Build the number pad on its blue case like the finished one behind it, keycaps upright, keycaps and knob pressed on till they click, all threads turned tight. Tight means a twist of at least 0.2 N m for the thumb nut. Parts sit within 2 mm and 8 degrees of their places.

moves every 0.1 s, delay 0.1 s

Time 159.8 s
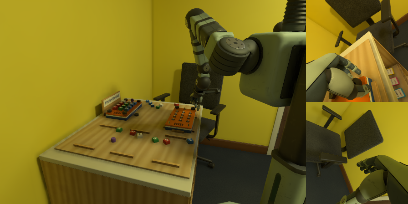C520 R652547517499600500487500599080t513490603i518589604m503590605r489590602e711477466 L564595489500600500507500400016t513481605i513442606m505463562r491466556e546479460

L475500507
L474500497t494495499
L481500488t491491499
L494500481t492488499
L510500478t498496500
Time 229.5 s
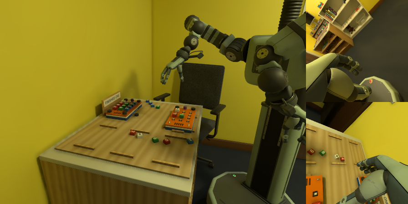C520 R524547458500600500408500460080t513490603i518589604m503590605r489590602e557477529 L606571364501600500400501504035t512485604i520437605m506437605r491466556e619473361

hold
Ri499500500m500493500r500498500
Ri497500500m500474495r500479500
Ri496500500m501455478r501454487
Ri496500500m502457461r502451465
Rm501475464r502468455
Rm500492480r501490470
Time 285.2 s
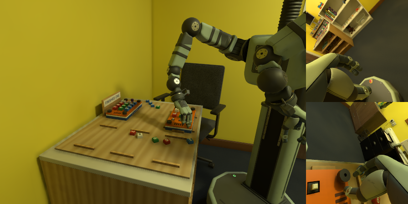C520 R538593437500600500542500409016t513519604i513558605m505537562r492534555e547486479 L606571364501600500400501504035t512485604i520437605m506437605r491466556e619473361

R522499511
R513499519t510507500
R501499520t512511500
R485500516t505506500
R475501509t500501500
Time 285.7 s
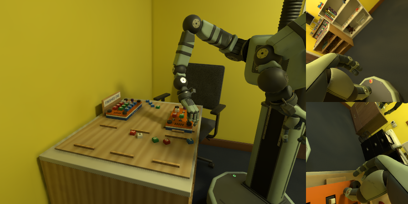C520 R545593443500600499542499409017t513519604i513559605m505537562r492534555e548483482 L606571364501600500400501504035t512485604i520437605m506437605r491466556e619473361

R474501499t498499500
R476500491i499493499
R490501485t499499500i499488499
R506499481i500495500
R519498484i500499500
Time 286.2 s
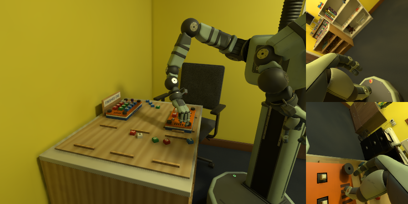C520 R535594441501600500542500409016t513520604i513560605m505537562r492534555e546486482 L606571364501600500400501504035t512485604i520437605m506437605r491466556e619473361

R526498491i500501500
R526499502
R522500511
R513500518t510507500
R501499520t512510500
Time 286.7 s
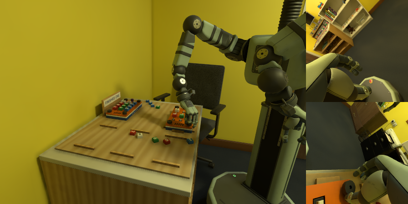C520 R544594438500600500542500409024t504511604i513559605m505537562r492534555e548483479 L606571364501600500400501504035t512485604i520437605m506437605r491466556e619473361

R485499516t505506500
R475500509t500501500
R474501499t498499500
R475501491
R490501485i500489499
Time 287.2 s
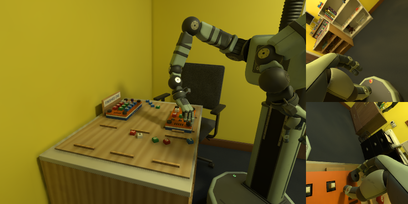C520 R538593443500600499542499409020t514520604i513569606m505537562r492534555e546485483 L607571363500600500400500504035t512485604i520437605m506437605r491466556e619473361

R506499481
R520498485i500499500
R527498491
R526499501
R522500511i500501500
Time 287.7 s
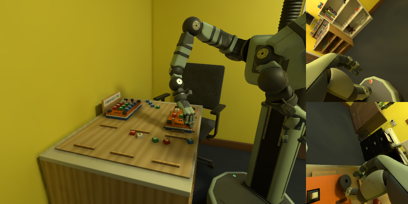C520 R541594436500600500541500409019t509516604i513559605m505537562r492534555e548485478 L606571364501600500400501504035t512485604i520437605m506437605r491466556e619473361

R513500518t510507500
R501499520t511511500
R485499516t504506500
R475500509t500501500
R474501499t498499500i500499500
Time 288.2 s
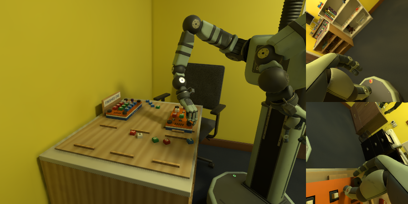C520 R543593444500600499542499409015t515520604i513561605m505537562r492534555e547483482 L607571364500600500400500504035t512485604i520437605m506437605r491466556e619473361

R475501491
R490501485t499499500i500488499
R506499481i500495499
R520499485i500499500
R527499491
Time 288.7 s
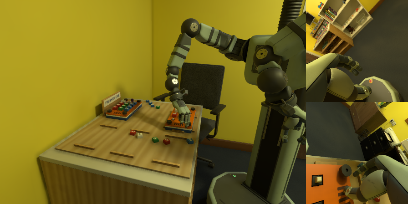C520 R536594438501600500542500409015t513519604i513558605m505537562r492534555e546487480 L606571364501600500400501504035t512485604i520437605m506437605r491466556e619473361

R526499502
R522499511i500501500
R513499518t510507500
R500499520t511511500
R484499516t505506500
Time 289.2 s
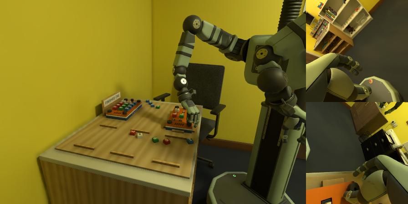C520 R545594440500600500542500409020t510515604i513560605m505537562r492534555e548483479 L606571364501600500400501504035t512485604i520437605m506437605r491466556e619473361

R475500509t500501500
R474501499t498499500
R476501491i499492499
R490501485t499499500i500488499
R505499483i500495500
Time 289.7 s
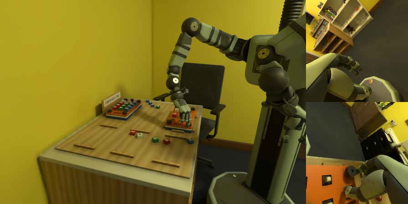C520 R535594442500600500542500409017t513520604i513563605m505537562r492534555e546486483 L606571363501600500400501504035t512485604i520437605m506437605r491466556e619473361

R515499494i500499500
R519498505i500501500
R513499508
hold
hold
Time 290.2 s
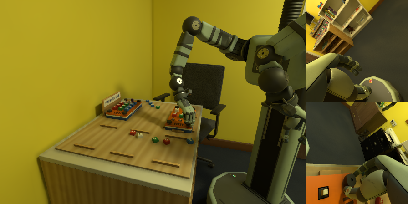C520 R540594440500600500542500409016t513519604i513559605m505537562r492534555e547485480 L606571364501600500400501504035t512485604i520437605m506437605r491466556e619473361

hold
R496499510500501500500
R492498517
R487499508
R484500496i500491499
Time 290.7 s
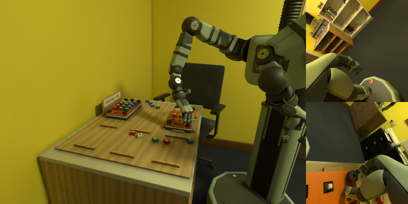C520 R539594443500600499541499409020t513519604i512567606m505537562r492534555e546485483 L606571363501600500400501504035t512485604i520437605m506437605r491466556e619473361

R492500486i501489499
R505500480i500496500
R518499484i500500501e503498491
R527499491i500502500e504494493
R526499502i500501500e503493497
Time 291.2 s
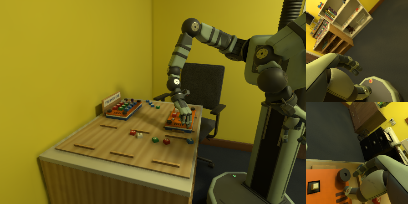C520 R538594437500600500541500409016t513519604i513559605m505537562r492534555e547486480 L606571364501600500400501504035t512485604i520437605m506437605r491466556e619473361

R522499511500500500500e502494501
R513499518t510506500e500497507
R501499519t511510500e497500512
R485499516t504505500
R475500510t500501500
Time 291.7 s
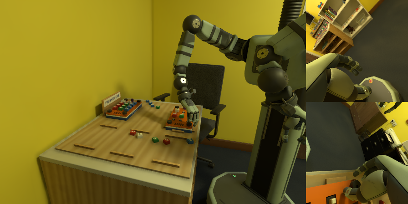C520 R545594442500600500541500409017t514519604i513560605m505537562r492534555e547483482 L606571364501600500400501504035t512485604i520437605m506437605r491466556e619473361

R474501499t498499500
R476501491i499492499
R490501485i500488499
R505500481i500495499
R519499484i500499500
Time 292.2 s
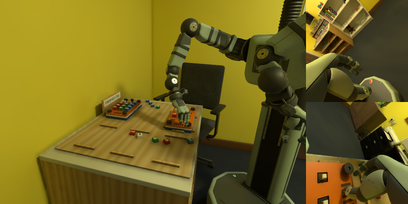C520 R534594441500600500541500409016t513519604i513560605m505537562r492534555e546486482 L606571364501600500400501504035t512485604i520437605m506437605r491466556e619473361

R527498491i500501500
R526498501
R522499511i500501500
R514499519t509506500
R501499520t511510500
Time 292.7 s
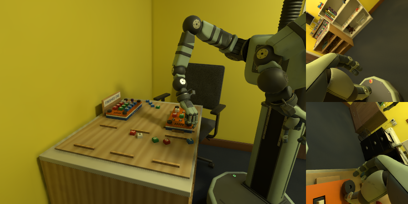C520 R544594438499600500541500409024t505511604i513559605m505537562r492534555e548483479 L606571364501600500400501504035t512485604i520437605m506437605r491466556e619473361

R484499516t505506500
R475500509t500501500
R474501499
R475501491i499493499
R490501485t499499500i499488499
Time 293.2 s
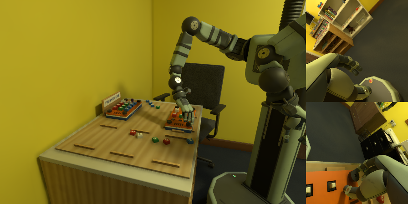C520 R538594443500600499541499409020t514520604i513569606m505537562r492534555e546485484 L607571363500600500400500504035t512485604i520437605m506437605r491466556e619473361

R506500481i500495500
R519499485i500499500
R527498492i500501500
R526498501
R522499510
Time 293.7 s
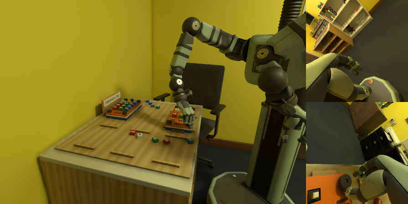C520 R540594436499600500540500409018t510517604i513559605m505537562r492534555e547485479 L606571364501600500400501504035t512485604i520437605m506437605r491466556e619473361

R513499518t509507500
R500499520t510510500
R485500516t504505500
R475501509t500501500
R474500499
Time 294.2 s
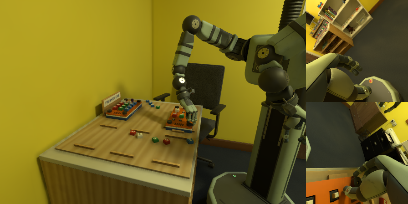C520 R543594444500600500541500409016t514520604i513561605m505537562r492534555e547484483 L607571364500600500400500504035t512485604i520437605m506437605r491466556e619473361

R475500491t498499500
R490501485t499499500i500488499
R506500481i500495500
R519499484i500499500
R527499491i500501500
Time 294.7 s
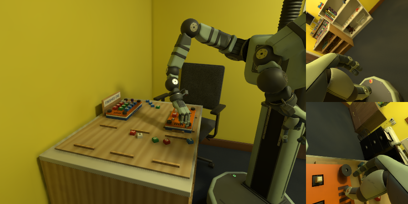C520 R535594438500600500541500409016t513519604i513558605m505537562r492534555e546487481 L606571364501600500400501504035t512485604i520437605m506437605r491466556e619473361

R526499502
R522499511i500501500
R513499518t510507500
R501499520t511510500
R485499516t505506500
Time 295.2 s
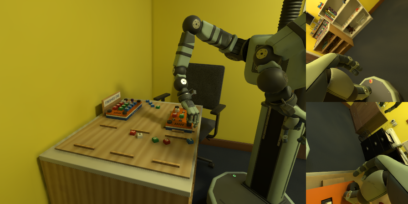C520 R545594440500600500541500409020t510515605i513559605m505537562r492534555e548483480 L606571364501600500400501504035t512485604i520437605m506437605r491466556e619473361

R475500509t500501500
R474500499t498499500
R477501492i499492499
R497501491i500488499
R517499492i500495499
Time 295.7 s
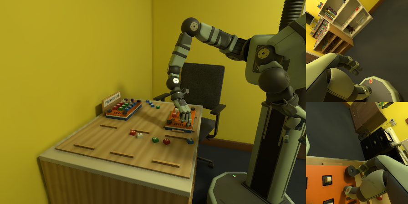C520 R535594443500600500541500409017t513520604i513563606m505537562r492534555e546486483 L606571363501600500400501504035t512485604i520437605m506437605r491466556e619473361

R518498496i500499500
R509497499i500501500
R502494500
R500490500
R500487501
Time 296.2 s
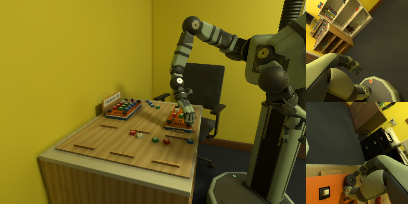C520 R540593440500600500541500409016t513519604i513559605m505537562r492534555e547484481 L606571364501600500400501504035t512485604i520437605m506437605r491466556e619473361

R501485501
R501490500
R501496500
hold
hold
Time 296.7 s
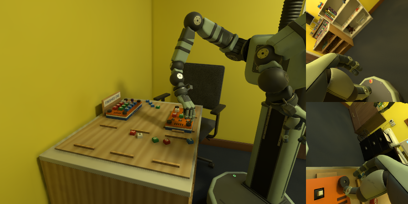C520 R540588440500600500541500409016t513519604i513559605m505537562r492534555e549480482 L606571364501600500400501504035t512485604i520437605m506437605r491466556e619473361

hold
Rt500496501i500505501m500500504
Rt499488502i500514502m499501518
Rt500478501i503520501m498523537
Rt500475498i506522498m499546537
